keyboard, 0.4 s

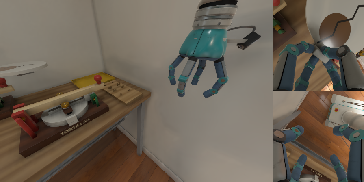R 140 115 214, 0 100 1, -73 1 -68, 71, tips 0 -42 123, 41 0 123, 0 42 123, -42 0 123. L -542 94 297, 19 93 30, 49 -36 80, 7, tips 0 13 122, 18 0 121, 0 -7 122, -20 0 122. Base. Head 14 31. Camera 330, 0 52 85, 100 0 0

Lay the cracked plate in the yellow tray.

R> d1 s1 x1 L> x7 index 0 -1 0 middle 0 0 1 ring 0 -1 0 B 11 8 -13.5
